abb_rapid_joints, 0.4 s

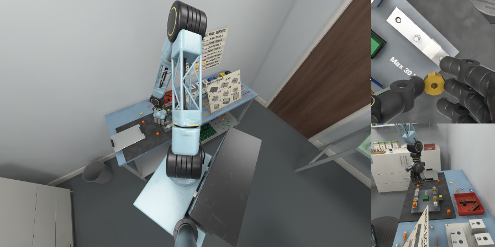R joints 64 44 31 129 -61 24 -83, 445 -299 111, 0 0 -100, -18 98 0, 23, tips 0 -23 176, 30 16 177, 0 24 179, -30 16 177. Torso joints 627. Base. Camera -24 141 968, 28 -50 -82, -87 -50 0
MoveAbsJ [64.5,43.7,30.5,128.7,-61.0,23.5,-82.8], vmax, fine, tool0;
g_MoveTo 22.9;
Set_thumb [0.0,-22.7,175.5];
Set_index [30.3,16.3,177.0];
Set_middle [0.0,23.6,179.0];
Set_ring [-30.3,15.9,177.1];
Set_torso [627.5];
Set_base [0.0,0.0,0.0];

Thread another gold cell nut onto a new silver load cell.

MoveAbsJ [74.0,46.6,37.7,129.6,-69.5,28.2,-120.5], vmax, fine, tool0;
g_MoveTo 8.0;
Set_thumb [0.0,-16.5,173.7];
Set_index [30.3,15.8,177.0];
Set_middle [0.0,11.6,176.0];
Set_ring [-30.3,14.9,177.0];
Set_base [0.1,-0.1,0.0];
